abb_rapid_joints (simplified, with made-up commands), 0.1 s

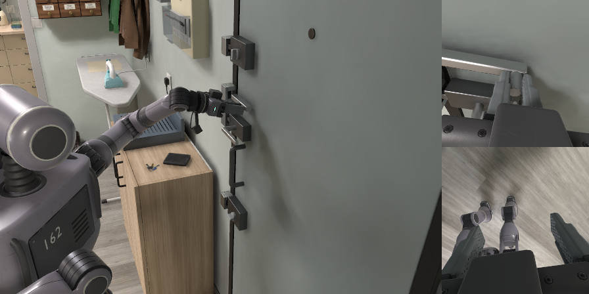R joints 121 55 -100 114 -67 97 -122, 374 -249 1098, 0 0 -100, 0 -100 0, 94. L joints 138 96 -103 118 42 -78 49, 426 583 1251, 77 57 -29, 60 -80 -1, 18. Torso joints 387. Camera 676 -626 1752, -22 86 -46, 97 25 1
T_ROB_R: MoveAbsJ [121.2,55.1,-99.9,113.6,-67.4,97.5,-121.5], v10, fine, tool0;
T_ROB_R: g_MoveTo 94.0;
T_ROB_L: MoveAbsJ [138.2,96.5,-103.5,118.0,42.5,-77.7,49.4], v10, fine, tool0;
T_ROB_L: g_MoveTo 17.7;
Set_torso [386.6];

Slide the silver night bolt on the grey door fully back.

T_ROB_R: MoveAbsJ [120.9,55.3,-100.1,113.2,-67.6,97.4,-122.2], v20, fine, tool0;
T_ROB_L: MoveAbsJ [137.8,95.0,-104.0,118.3,42.6,-77.6,51.1], v80, fine, tool0;
T_ROB_L: g_MoveTo 44.7;
